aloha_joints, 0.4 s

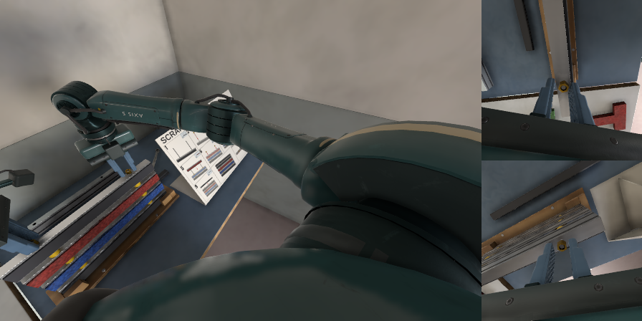R joints 78 7 -70 62 -110 100 46, 558 -28 230, 1 0 -100, 9 -100 0, 22. L joints 83 42 -84 96 -94 91 -37, 485 191 224, 0 -2 -100, -100 2 0, 22. Torso joints 435. Base. Camera 90 -53 605, 53 -46 -71, -66 -75 0
[1.450, 0.741, -1.462, 1.682, -1.648, 1.592, -0.652, 0.20, 1.360, 0.119, -1.221, 1.076, -1.921, 1.741, 0.796, 0.20, 0.435, 0.000, 0.000, 0.000]

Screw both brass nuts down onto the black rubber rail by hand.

[1.425, 0.736, -1.430, 1.681, -1.667, 1.613, 0.262, 0.20, 1.398, 0.132, -1.294, 1.070, -1.844, 1.699, -0.102, 0.20, 0.435, 0.000, 0.000, 0.000]
